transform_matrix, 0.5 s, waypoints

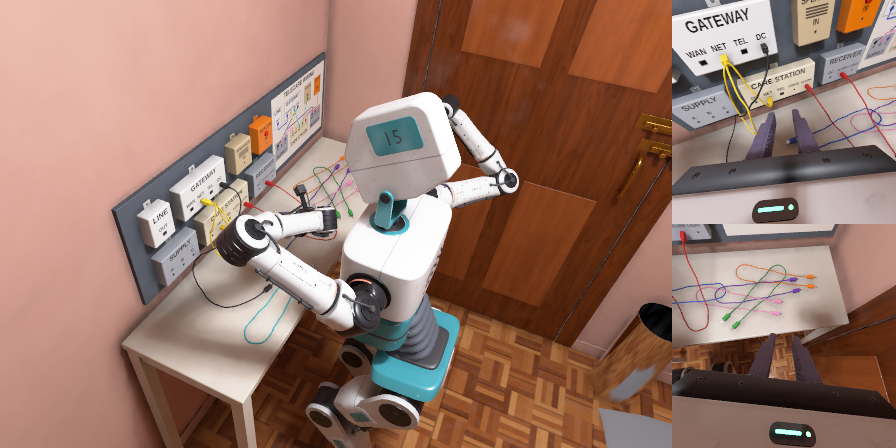R 201 -530 230, 48 -13 -87, -26 -97 0, 31. L 436 1 204, 82 -21 -53, -25 -97 0, 31. Base. Camera -147 877 1117, 29 -70 -66, -90 -43 6
right matrix: 0.835 -0.261 0.484 0.201 -0.228 -0.965 -0.128 -0.530 0.501 -0.003 -0.866 0.230; gripper: 0.031
left matrix: 0.509 -0.247 0.824 0.436 -0.129 -0.969 -0.211 0.001 0.851 0.001 -0.526 0.204; gripper: 0.031
base: 0.000 0.000 0.000

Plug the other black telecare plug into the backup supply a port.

right matrix: 0.835 -0.262 0.483 0.201 -0.227 -0.965 -0.129 -0.530 0.500 -0.002 -0.866 0.230
left matrix: 0.548 -0.292 0.784 0.427 -0.166 -0.957 -0.240 0.005 0.820 0.001 -0.572 0.198
